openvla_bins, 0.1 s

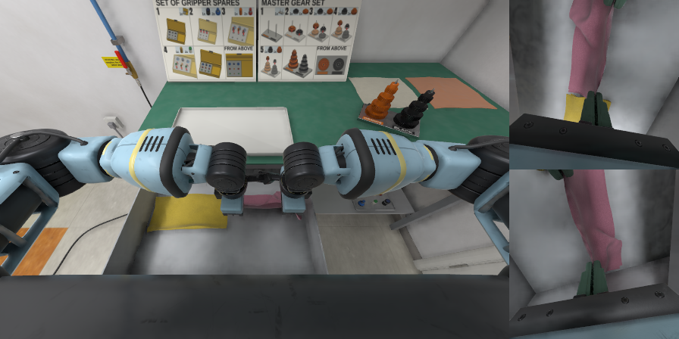R 90 99 500, 0 50 87, 2 -87 50, 2. L -49 101 497, 1 51 86, -3 86 -51, 2. Base. Head 0 54. Camera 1238, 0 -58 -81

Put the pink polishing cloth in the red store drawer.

127 133 126 129 129 127 0 127 132 126 130 128 128 0 128 128 128 128 128
